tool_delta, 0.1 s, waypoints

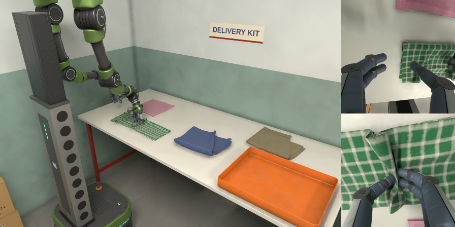R -254 887 1717, 0 100 0, -72 0 70, 2, tips 0 -12 144, 12 7 145, -12 8 146. L -434 796 1916, 20 98 -6, 75 -19 -63, 45, tips 0 31 145, 12 -30 146, -12 -30 146. Base. Camera 1704, -1 43 90, 100 2 0

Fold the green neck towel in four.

R501499504500501500498t500525486i500481491m500480490 L500500499500500501501t500501500i500500500m500500500 B500500500
